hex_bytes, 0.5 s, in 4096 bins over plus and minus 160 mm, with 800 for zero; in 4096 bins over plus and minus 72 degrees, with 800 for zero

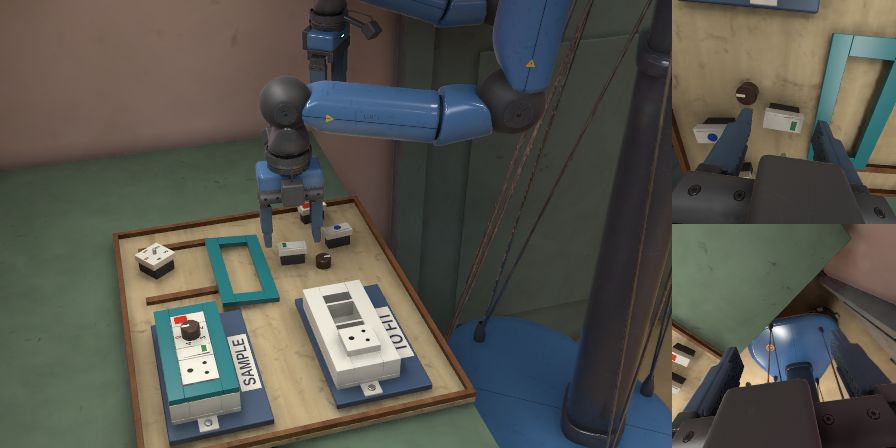R -14 618 1402, 0 100 0, 34 0 94, 94. L -70 707 1054, 1 100 0, -98 1 -18, 65. Base. Camera 775, 0 55 84, 100 0 0

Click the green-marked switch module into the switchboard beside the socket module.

8008008008008008000008068038F17FA7FE8034F7800800800
